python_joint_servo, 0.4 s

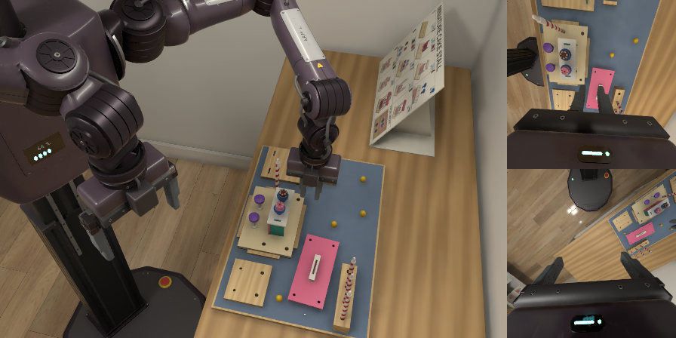R joints 162 10 -127 113 -40 57 -164, 376 -15 520, 0 0 -100, 0 100 0, 110. L joints 70 82 -89 109 -73 -8 56, 377 399 206, 0 -1 -100, 86 51 -1, 22. Torso joints 894. Base. Camera 782 -181 1114, -46 45 -76, 72 70 -2
right.servo_j([2.825, 0.179, -2.219, 1.981, -0.695, 0.989, -2.866])
right.gripper.move(0.110)
left.servo_j([1.225, 1.427, -1.548, 1.898, -1.281, -0.143, 0.979])
left.gripper.move(0.022)
torso.move(0.894)
base.move(0.000, 0.000, 0.000)

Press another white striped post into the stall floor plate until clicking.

right.servo_j([2.826, 0.179, -2.218, 1.981, -0.695, 0.990, -2.865])
left.servo_j([1.322, 1.136, -1.583, 1.608, -1.333, -0.115, 0.988])
left.gripper.move(0.024)
